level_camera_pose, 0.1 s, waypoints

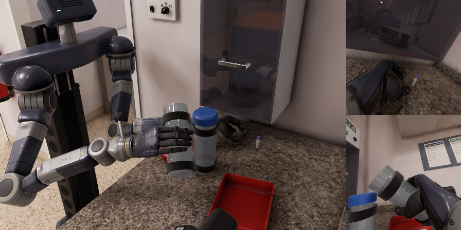R 12 485 748, 95 24 20, 31 -75 -59, 56, tips 15 12 124, 21 86 127, 4 80 125, -13 84 122, -28 87 109. L 231 637 990, 79 51 -35, -51 23 -83, 27, tips 15 -26 124, 24 -68 125, 6 -68 125, -10 -40 66, -21 -39 60. Camera 676, -2 48 88, 100 3 0
R503621437595524520531425441056t500500500i500500500m500500500r500500500l500500500 L558659497579551465449523417027t500500500i500500500m500500500r500500500l500500500

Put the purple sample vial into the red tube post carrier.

R503621437595524520531425442042t499535492i500495500m500483495r500496499l502496501 L563659497579551465449524418027i499500500
